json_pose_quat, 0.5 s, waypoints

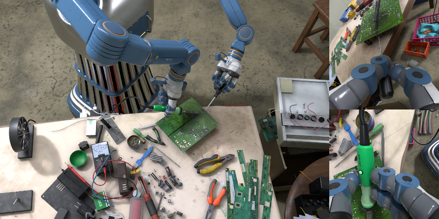R 467 -164 87, 2 -51 -86, -75 56 -35, 14, tips 0 -46 120, 14 -9 106, -16 -10 106. L 573 55 43, 15 -87 -48, -82 16 -55, 0, tips 0 15 116, 16 1 115, -15 -17 119. Camera 826 -655 1196, -27 37 -89, 78 62 2
{"right": {"position": [0.467, -0.164, 0.087], "rotation": [0.100, 0.400, -0.877, 0.248], "gripper": 0.014, "thumb": [0.000, -0.046, 0.120], "index": [0.014, -0.009, 0.106], "middle": [-0.016, -0.010, 0.106]}, "left": {"position": [0.573, 0.055, 0.043], "rotation": [0.182, 0.437, -0.740, 0.478], "gripper": 0.000, "thumb": [0.000, 0.015, 0.116], "index": [0.016, 0.001, 0.115], "middle": [-0.015, -0.017, 0.119]}}

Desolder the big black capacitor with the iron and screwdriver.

{"right": {"position": [0.465, -0.164, 0.086], "rotation": [0.101, 0.400, -0.876, 0.248], "gripper": 0.000, "thumb": [0.000, -0.030, 0.118], "index": [0.015, -0.018, 0.094], "middle": [-0.015, -0.016, 0.099]}, "left": {"position": [0.569, 0.053, 0.044], "thumb": [-0.001, 0.007, 0.113], "index": [0.015, 0.002, 0.115], "middle": [-0.010, -0.003, 0.110]}}
